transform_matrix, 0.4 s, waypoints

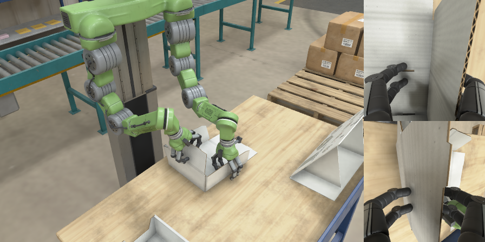R 399 -48 950, 0 45 -89, -1 89 45, 46, tips 18 -31 130, 18 30 131, -18 30 131, -18 -31 131. L 500 69 837, 3 0 -100, 100 1 3, 70, tips 18 43 145, 18 -43 145, -18 -43 145, -18 43 145. Base. Camera 1193 -727 1839, -64 52 -57, 66 75 -5
right matrix: -1.000 -0.008 -0.004 0.399 -0.008 0.892 0.451 -0.048 0.000 0.451 -0.892 0.950; gripper: 0.046; thumb: 0.018 -0.031 0.130; index: 0.018 0.030 0.131; middle: -0.018 0.030 0.131; ring: -0.018 -0.031 0.131
left matrix: -0.007 0.999 0.032 0.500 1.000 0.007 -0.002 0.069 -0.002 0.032 -1.000 0.837; gripper: 0.070; thumb: 0.018 0.043 0.145; index: 0.018 -0.043 0.145; middle: -0.018 -0.043 0.145; ring: -0.018 0.043 0.145
base: 0.000 0.000 0.000

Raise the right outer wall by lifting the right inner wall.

right matrix: -1.000 -0.016 -0.005 0.434 -0.016 0.950 0.313 -0.109 0.000 0.313 -0.950 0.969; gripper: 0.045; thumb: 0.019 -0.030 0.131; index: 0.018 0.031 0.131; middle: -0.018 0.031 0.131; ring: -0.018 -0.030 0.130
left matrix: -0.009 0.999 0.052 0.497 1.000 0.009 0.002 0.070 0.001 0.052 -0.999 0.824; gripper: 0.071; index: 0.018 -0.043 0.147; middle: -0.018 -0.047 0.147
